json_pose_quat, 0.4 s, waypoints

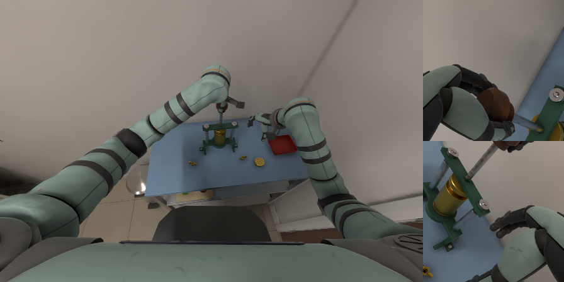R 442 -181 233, 0 0 -100, 89 46 0, 70, tips 12 -2 104, 20 81 105, 6 81 105. L 509 -39 297, 6 1 -100, -97 22 -6, 27, tips 13 -19 104, 20 -59 105, 5 -58 105. Base. Camera 87 -1 684, 56 0 -83, 1 -100 0
{"right": {"position": [0.442, -0.181, 0.233], "rotation": [0.001, -0.522, -0.853, -0.001], "gripper": 0.070, "thumb": [0.012, -0.002, 0.104], "index": [0.020, 0.081, 0.105], "middle": [0.006, 0.081, 0.105]}, "left": {"position": [0.509, -0.039, 0.297], "rotation": [0.025, -0.623, 0.781, -0.015], "gripper": 0.027, "thumb": [0.013, -0.019, 0.104], "index": [0.020, -0.059, 0.105], "middle": [0.005, -0.058, 0.105]}, "base": [0.000, 0.000, 0.000]}

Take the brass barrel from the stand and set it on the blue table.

{"right": {"position": [0.442, -0.181, 0.234], "gripper": 0.071, "index": [0.020, 0.082, 0.105], "middle": [0.006, 0.081, 0.104]}, "left": {"position": [0.509, -0.040, 0.351], "rotation": [0.025, -0.624, 0.781, -0.016], "gripper": 0.012, "thumb": [0.014, -0.029, 0.102], "index": [0.020, -0.053, 0.103], "middle": [0.005, -0.054, 0.103]}}
